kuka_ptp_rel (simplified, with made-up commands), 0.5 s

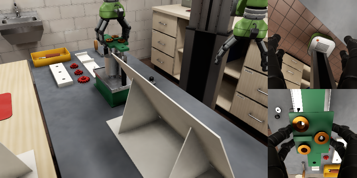R joints -10 30 47 32 125 142 155, 631 -104 1089, -1 0 -100, 93 -35 0, 73, tips 18 -45 146, 18 44 146, -18 44 146, -18 -45 146. L joints 20 -19 78 58 109 160 -163, 456 337 1059, 0 0 -100, 32 -95 0, 126, tips 18 74 147, 18 -74 147, -18 -74 147, -18 74 147. Torso joints 833. Base. Camera 1182 472 1345, -65 -55 -52, -65 76 -1

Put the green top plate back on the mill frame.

R: PTP_REL {A1 -0.08, A2 -0.25, A3 -2.19, A4 1.49, A5 1.42, A6 -1.89, A7 1.50}
R: GRIP(57.9)
